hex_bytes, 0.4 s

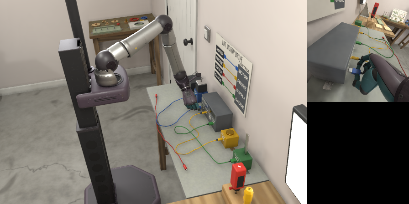R 198 1011 1381, 38 92 2, 4 0 -100, 4, tips 18 33 107, 22 59 109, 7 46 63, -10 43 55, -22 42 50. Base. Camera 1044, -4 56 83, 100 7 0

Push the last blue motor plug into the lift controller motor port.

8437F5813800800800FFF80F804809800800800800800800800800800800800800800800800
